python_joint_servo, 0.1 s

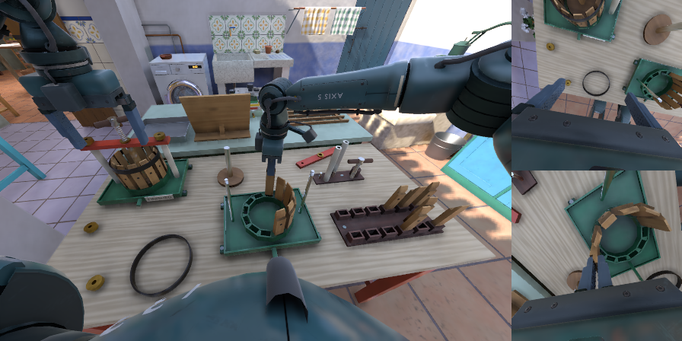R joints 109 7 -112 80 -67 76 -23, 480 11 172, 0 0 -100, -100 1 0, 6. L joints 146 67 -124 110 -64 103 -125, 369 337 319, -2 1 -100, 26 -96 -2, 110. Torso joints 336. Base. Head 7 43. Camera 112 10 510, 73 9 -68, 12 -99 0
right.servo_j([1.906, 0.125, -1.946, 1.396, -1.176, 1.324, -0.406])
right.gripper.move(0.006)
left.servo_j([2.554, 1.166, -2.157, 1.921, -1.123, 1.790, -2.184])
left.gripper.move(0.110)
torso.move(0.336)
base.move(0.000, 0.000, 0.000)
head.move(0.123, 0.749)

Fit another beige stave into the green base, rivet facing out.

right.servo_j([1.898, 0.125, -1.952, 1.400, -1.186, 1.312, -0.400])
right.gripper.move(0.000)
